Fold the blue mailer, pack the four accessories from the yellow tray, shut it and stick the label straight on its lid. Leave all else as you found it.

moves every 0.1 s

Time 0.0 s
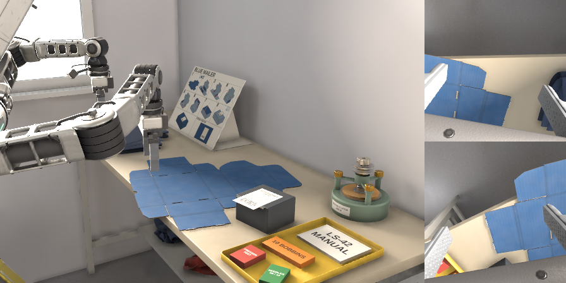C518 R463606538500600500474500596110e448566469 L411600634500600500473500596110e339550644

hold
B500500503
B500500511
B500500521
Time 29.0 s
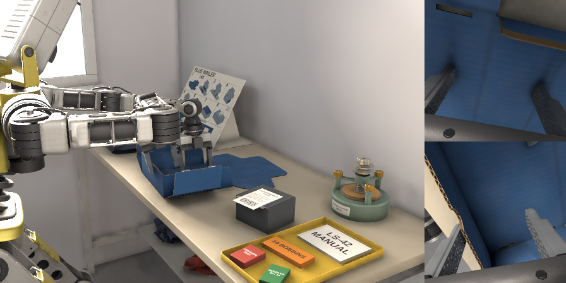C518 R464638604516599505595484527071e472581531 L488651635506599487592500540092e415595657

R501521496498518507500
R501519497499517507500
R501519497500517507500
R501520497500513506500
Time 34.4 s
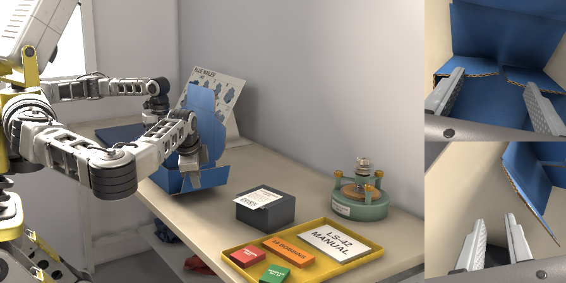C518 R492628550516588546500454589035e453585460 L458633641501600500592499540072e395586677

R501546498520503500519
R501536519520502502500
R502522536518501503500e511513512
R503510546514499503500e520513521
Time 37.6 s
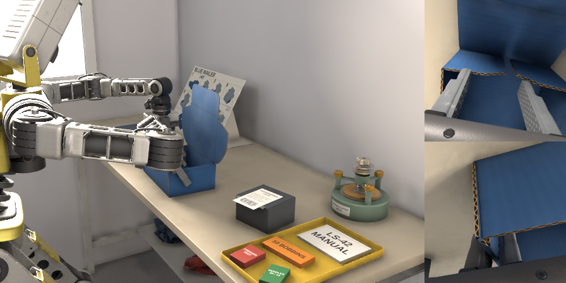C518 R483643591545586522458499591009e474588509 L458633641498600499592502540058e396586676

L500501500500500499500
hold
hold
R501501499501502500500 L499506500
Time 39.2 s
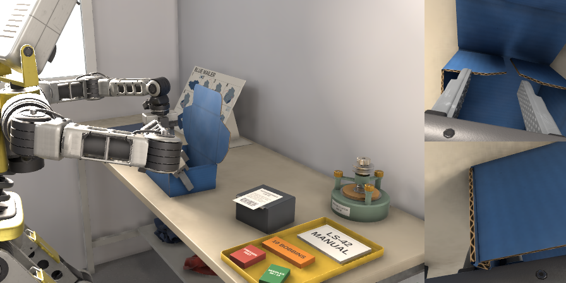C518 R484647592545587522458499591010e474590510 L458633641501600500592499540057e395586676

hold
hold
R506516499494501496500
R508517497489501494500
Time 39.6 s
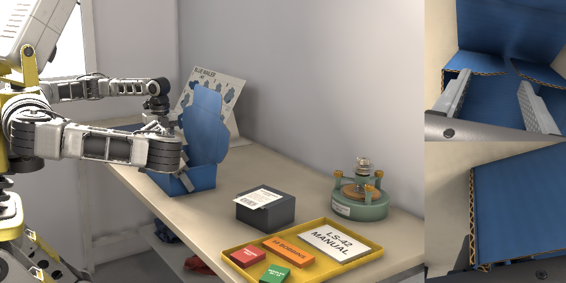C518 R484648592545587521458499591024e474590511 L458633641501600500592500540057e395586676

R508517496486501493500
R508518497487501492500
R507518497490502493500
hold
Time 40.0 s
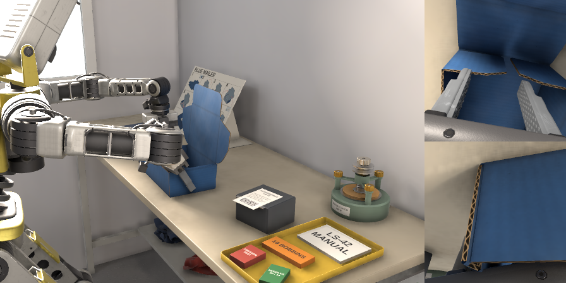C518 R485647591550587508457516589025e474589517 L458633641501600499591500540057e395586676

hold
R506518497497502496500
hold
hold
L501501504501499500515
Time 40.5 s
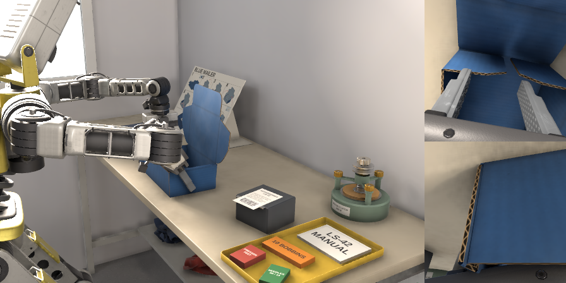C518 R485648591550586507458517589025e474589518 L458633641500600499591500541060e395586676

L502489507501498500500
L505495508500497499500
L506506508500497499500
L505517505
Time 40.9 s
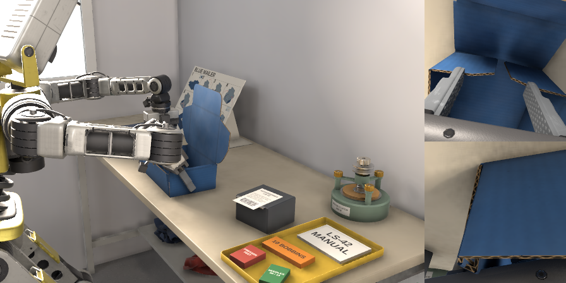C518 R485648591550586507457517589025e474589518 L459632644501600500590500544072e395585677

L503518502
L502517501500500500487
hold
hold
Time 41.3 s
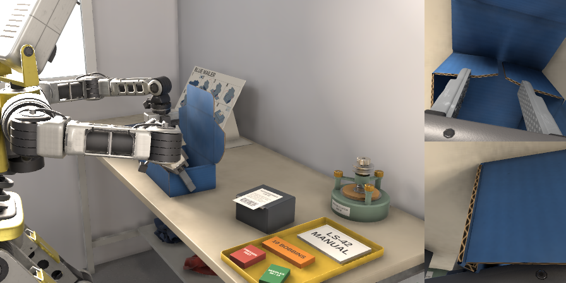C518 R485648591550586507458518589025e474588518 L459633644501600500590499544058e395586677

L502514501
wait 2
R506511500503501499503
R506503503509501501500
R507496506512500502500
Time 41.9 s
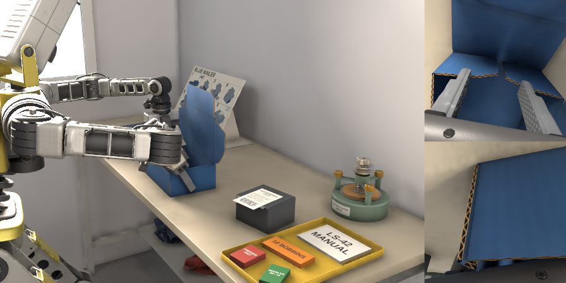C518 R485647592548587512458511590028e474589516 L459633644501600500590499544058e395586677

R506491506512499503500
R504493505507499502500
hold
R502500501
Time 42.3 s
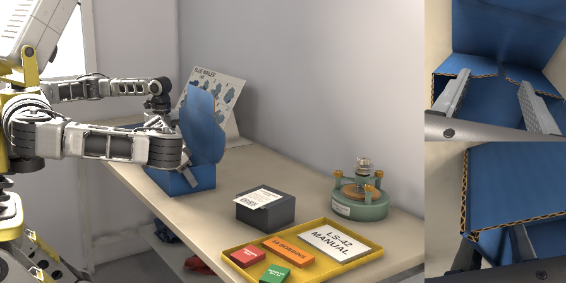C518 R487644593545587522457500590028e474589511 L459633644501600500590499544058e395586677

R502501500500500500472
hold
R501502501
hold
hold
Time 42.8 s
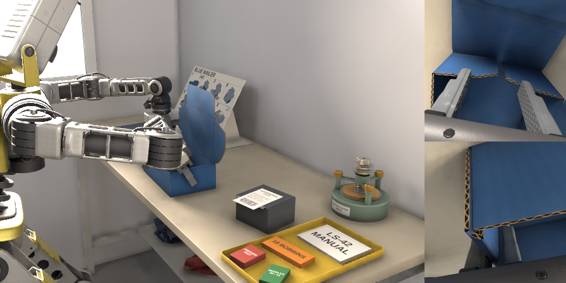C518 R487644593545587522456500590008e474588511 L459633644501600500590499544058e395586677

hold
R500508501500501500508
R501515501
R501522500
R500525499500500501508
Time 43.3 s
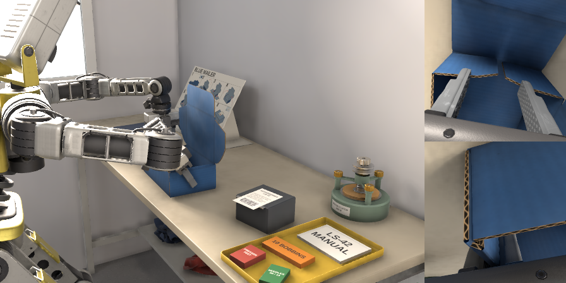C518 R487646593546586523456500590010e474590510 L459633644501600500590499544058e395586677

R500523499
hold
hold
hold
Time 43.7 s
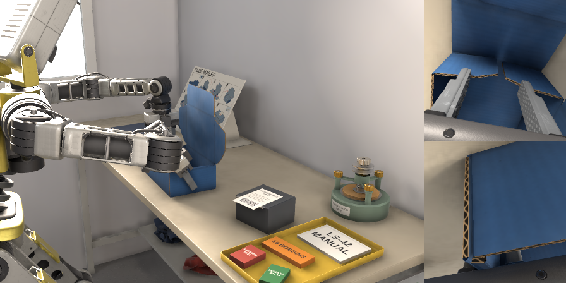C518 R487647593545586522456499590010e474590511 L459633644501600500590499544058e395586677

hold
R500516500500500500514
hold
hold
hold
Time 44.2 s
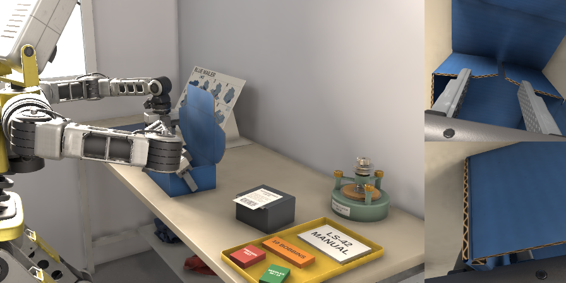C518 R487648593544587523456499590024e474590511 L459633644501600500590499544058e395586677

R502515498497501497500
R503516496491501495500
R504516494488500493500
R505517495487500491500
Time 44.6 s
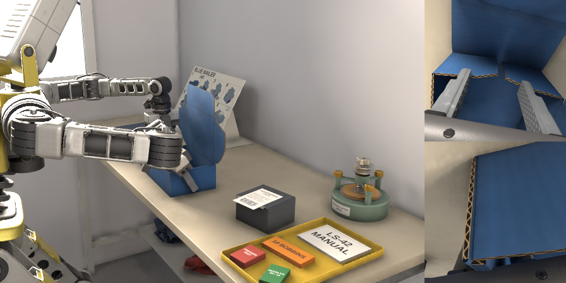C518 R487648592546587516457507590024e474589514 L459633644501600500590499544058e395586677

R504517496489501492500
hold
R503517497
hold
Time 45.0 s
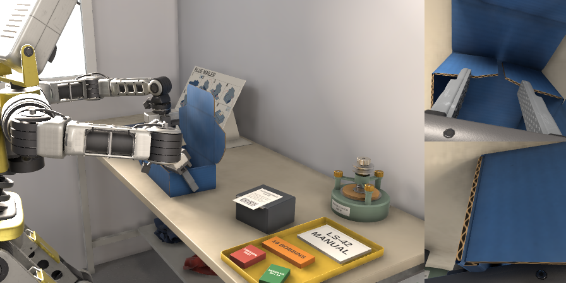C518 R487648592550586508456517588024e474588518 L459633644501600500590499544058e395586677

hold
R502513500503502499500 L499492503499497501463
R501509502508502502500 L497472505498492500500
R501504504511502503503 L494466510495482498500e486486509
